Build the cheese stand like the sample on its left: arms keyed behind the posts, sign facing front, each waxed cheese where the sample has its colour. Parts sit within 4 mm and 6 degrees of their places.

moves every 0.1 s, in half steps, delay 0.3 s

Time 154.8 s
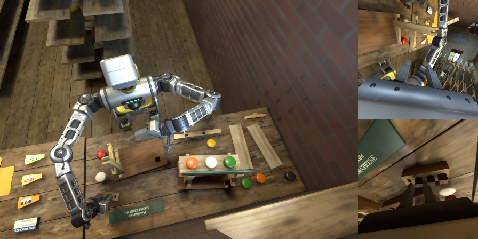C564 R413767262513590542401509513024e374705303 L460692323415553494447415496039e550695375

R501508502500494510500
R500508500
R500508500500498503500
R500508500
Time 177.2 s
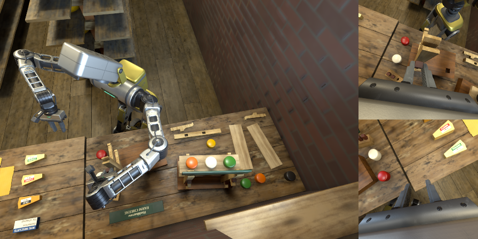C564 R341735345496590456400500507038e301685428 L426714289482582555595500531019e485688308

hold
L500502500
L500506503
L499508506
L498508507
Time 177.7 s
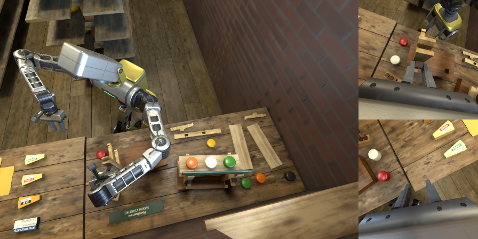C564 R341735345496590456400500507038e301685428 L426714290482582555595500531019e486688308

L498508504
L498510501
L500512500
L500512500
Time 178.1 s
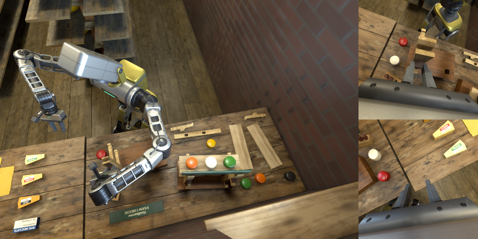C564 R341735345496590456400500507038e301685428 L426716291482582555595500531019e487689308

L500512500
L500512500
L500512500
L500510500
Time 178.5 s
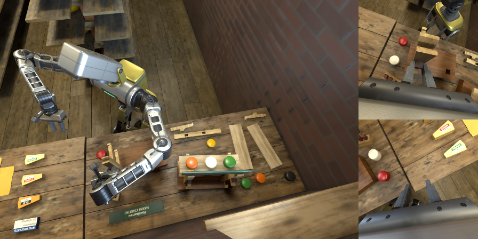C564 R341735345496590456400500507038e301685428 L426718291482582555595500531019e488690308

L500510500
L500512500
L500512500
L500512500
